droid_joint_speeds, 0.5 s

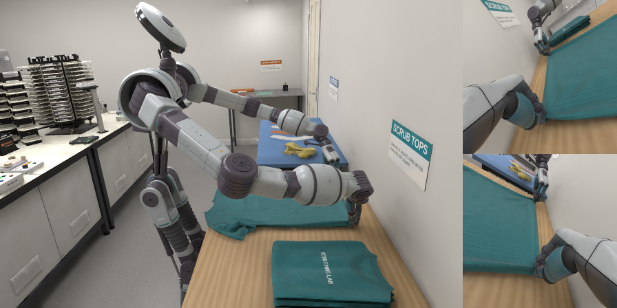R joints 66 34 -68 59 98 -55 -60, 805 -203 37, 1 1 -100, 37 93 1, 0, tips 22 50 154, 32 66 155, 6 59 154. L joints 70 40 -80 61 120 -45 -74, 802 229 40, 11 -13 -99, -36 92 -16, 0, tips 20 -50 154, 30 -63 155, 7 -61 154. Torso joints 559. Base. Camera 482 -1335 763, -13 93 -35, 99 12 -7

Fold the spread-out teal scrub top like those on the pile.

[0.02, -0.07, 0.02, -0.14, 0.01, -0.03, -0.08, 1.00, 0.000, 0.000, 0.000, 0.000, 0.000, 0.000, 0.000, 0.000, 0.000, 0.00, -0.06, 0.03, -0.12, 0.01, -0.04, -0.05, 1.00, 0.000, 0.000, 0.000, 0.000, 0.000, 0.000, 0.000, 0.000, 0.000, 0.000, 0.000, 0.000, 0.000]
